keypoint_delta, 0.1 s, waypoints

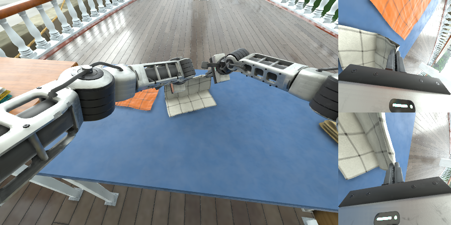R 191 420 593, -21 74 63, -23 -67 71, 3. L 4 421 530, -21 75 63, -23 -67 71, 2. Base. Head -3 50. Camera 1335, 0 77 64, 100 0 0

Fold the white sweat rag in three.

R501499500501503496499497503 L500499499502503498500498504 E496502
